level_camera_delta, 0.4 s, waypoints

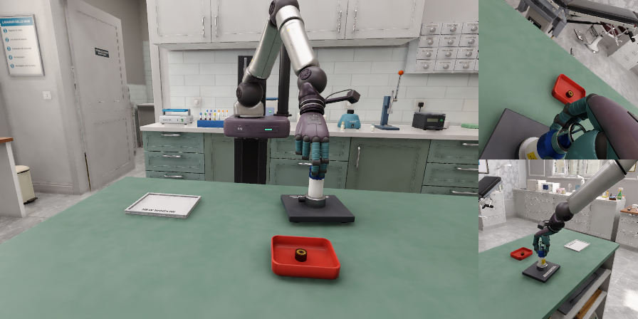R 189 177 598, 1 100 1, -18 2 -98, 28, tips 16 25 124, 24 68 125, 6 67 125, -10 43 55, -22 42 51. Camera 1131, 0 25 97, 100 -1 0

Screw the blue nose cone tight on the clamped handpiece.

R503499499499600502485t503519495i499492498m500491497r500500500l500500500
